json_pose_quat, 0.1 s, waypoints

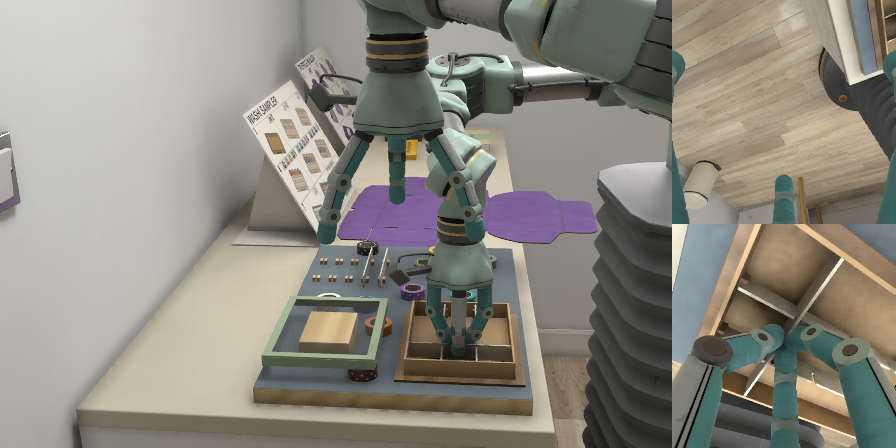R 426 62 53, 0 2 -100, -10 -99 -2, 0, tips 0 -8 146, 5 5 146, -6 5 146. L 509 287 309, 0 0 -100, 0 -100 0, 142, tips 0 82 147, 71 -41 147, -71 -41 147. Base. Camera 529 1103 578, 5 -95 -32, -100 -4 -4
{"right": {"position": [0.426, 0.062, 0.053], "rotation": [0.011, -0.999, 0.051, -0.001], "gripper": 0.000, "thumb": [0.000, -0.008, 0.146], "index": [0.005, 0.005, 0.146], "middle": [-0.006, 0.005, 0.146]}, "left": {"position": [0.509, 0.287, 0.309], "rotation": [0.001, 1.000, 0.000, -0.001], "gripper": 0.142, "thumb": [0.000, 0.082, 0.147], "index": [0.071, -0.041, 0.147], "middle": [-0.071, -0.041, 0.147]}, "base": [0.000, 0.000, 0.000]}

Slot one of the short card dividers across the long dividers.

{"right": {"gripper": 0.001, "thumb": [0.000, 0.006, 0.139], "index": [-0.008, -0.005, 0.136], "middle": [0.008, -0.005, 0.136]}, "left": {"rotation": [0.000, 1.000, 0.000, -0.001]}}
